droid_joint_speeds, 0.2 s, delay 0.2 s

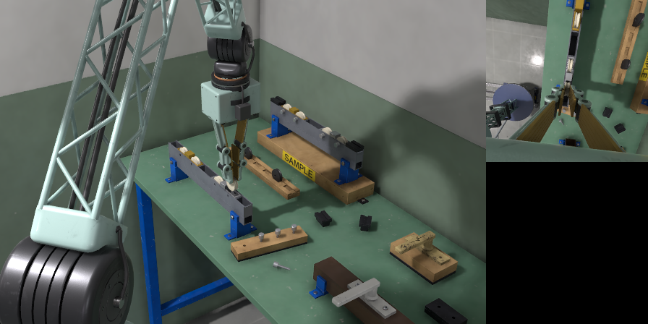R joints -27 39 108 0 33 -50, 686 337 168, 0 0 -100, 98 -22 0, 12. Torso joints 195. Base. Camera -284 -630 991, 62 60 -50, 69 -72 0

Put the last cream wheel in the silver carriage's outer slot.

[-0.01, 0.05, 0.03, -0.03, -0.10, 0.03, 0.95, 0.000, 0.000, 0.000, 0.00]
